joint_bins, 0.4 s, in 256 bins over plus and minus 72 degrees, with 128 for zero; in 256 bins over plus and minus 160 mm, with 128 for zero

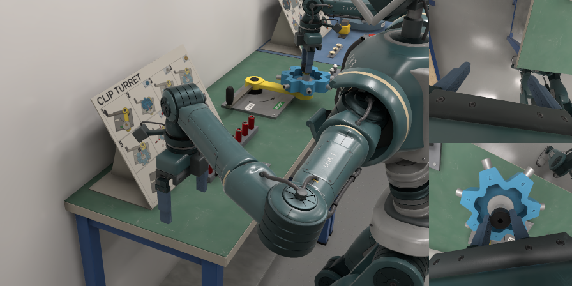R joints 89 78 -87 97 -90 91 158, 423 -450 137, 0 0 -100, -65 76 0, 35. L joints 112 98 -99 125 -86 101 -152, 301 418 181, 1 0 -100, 0 -100 0, 110. Torso joints 414. Base. Camera -195 1113 798, 46 -74 -50, -85 -53 1

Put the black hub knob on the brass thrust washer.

128 128 128 128 128 128 129 115 128 128 128 128 128 128 128 255 128 128 128 128
